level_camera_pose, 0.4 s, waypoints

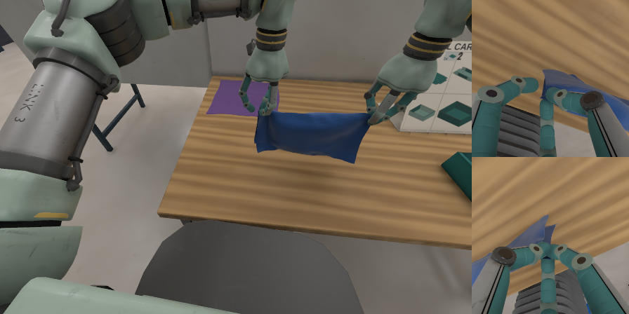R 346 288 377, 0 100 0, 36 0 -93, 0, tips 0 -8 144, 0 2 147, -11 2 145. L 68 288 422, 0 100 0, 64 0 77, 12, tips 0 3 143, 22 -12 146, -9 -11 142. Base. Head 9 49. Camera 1278, 0 75 66, 100 0 0
R586572344500600500536500407000t500500500i500500500m500500500 L517572355500600500564500577012t500500500i500500500m500500500 B500500500 E500500

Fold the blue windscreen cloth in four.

R577571353500600500536500407016t500515491i476484479m523491485 L507572364500600500564500577000t500490493i500500501m507509495 E501500
